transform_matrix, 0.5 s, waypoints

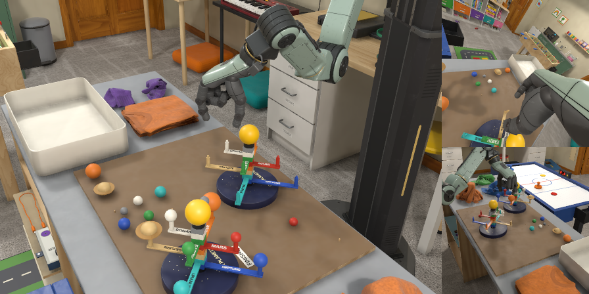R 542 318 1022, -1 -1 -100, 83 -56 0, 38, tips 19 17 149, 20 96 150, 8 52 89, -13 49 79. Base. Camera 691 1274 1543, -13 -84 -53, -99 16 0
matrix: 0.557 0.831 -0.005 0.542 0.831 -0.557 -0.006 0.318 -0.008 -0.001 -1.000 1.022; gripper: 0.038; thumb: 0.019 0.017 0.149; index: 0.020 0.096 0.150; middle: 0.008 0.052 0.089; ring: -0.013 0.049 0.079
base: 0.000 0.000 0.000

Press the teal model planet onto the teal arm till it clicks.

matrix: 0.920 0.393 0.002 0.669 0.393 -0.920 0.001 0.261 0.003 0.000 -1.000 0.975; gripper: 0.039; middle: 0.008 0.052 0.090
